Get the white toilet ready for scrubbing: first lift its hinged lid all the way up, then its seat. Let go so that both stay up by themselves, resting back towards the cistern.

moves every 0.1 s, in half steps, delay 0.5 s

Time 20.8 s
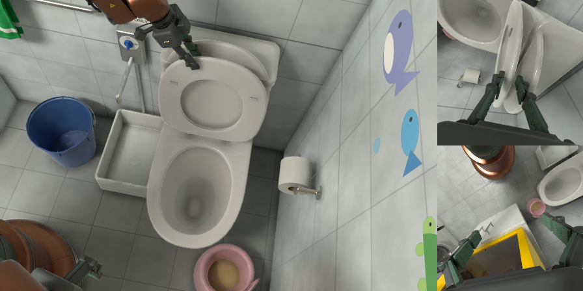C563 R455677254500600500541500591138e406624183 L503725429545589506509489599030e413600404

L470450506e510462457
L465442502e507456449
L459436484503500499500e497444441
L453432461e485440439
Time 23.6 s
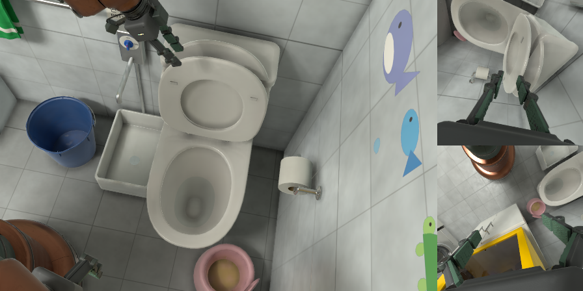C563 R455677254500600500541500591138e406624183 L490704416546589507508488599035e399579389

hold
hold
hold
hold
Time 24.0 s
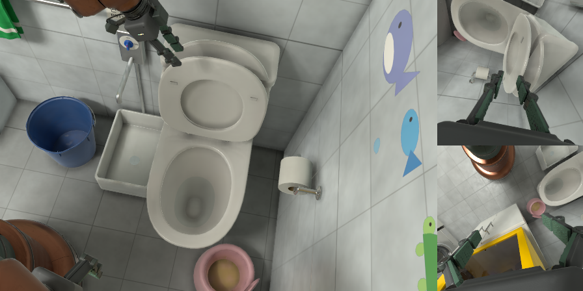C563 R455677254500600500541500591138e406624183 L490704416546589507508488599035e399579389

done
